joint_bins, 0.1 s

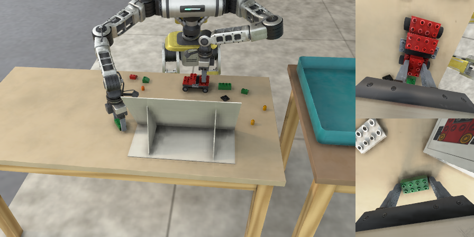R joints 79 42 -93 60 -92 77 -101, 553 -336 17, 0 0 -100, 87 50 0, 74. L joints 90 25 -104 126 -98 78 3, 286 49 60, 0 0 -100, -99 16 0, 30. Torso joints 300. Base. Camera 1615 -70 948, -76 -1 -65, 1 100 -3

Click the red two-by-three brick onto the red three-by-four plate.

128 128 128 128 128 128 128 172 128 128 128 128 128 128 128 48 128 128 128 128
